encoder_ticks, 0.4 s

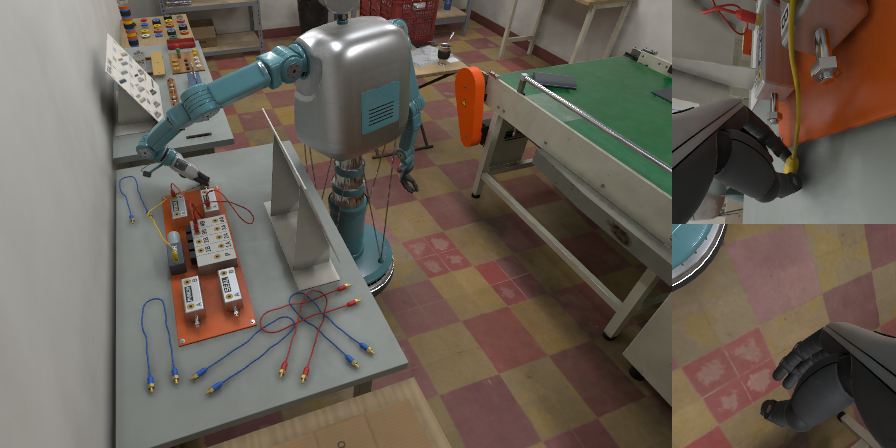R joints -13 15 -1 34 0 -21 2, -21 -416 443, -68 -22 -70, 73 -11 -67, 25, tips 15 27 124, 21 67 125, 4 67 126. L joints 12 84 -50 61 -56 98 -29, 171 552 813, 11 -53 -84, 94 32 -8, 5, tips 11 -32 124, 16 -59 126, 7 -44 75. Torso joints 309. Base. Camera -1139 1018 1795, 57 -48 -67, -63 -78 2
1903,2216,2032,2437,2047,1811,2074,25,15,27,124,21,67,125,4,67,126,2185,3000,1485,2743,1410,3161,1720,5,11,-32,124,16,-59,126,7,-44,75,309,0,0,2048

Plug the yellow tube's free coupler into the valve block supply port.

1902,2216,2032,2440,2047,1810,2074,25,15,27,124,21,67,125,4,67,125,2183,3004,1484,2752,1412,3162,1725,0,16,-44,121,18,-49,122,7,-44,72,309,0,0,2048
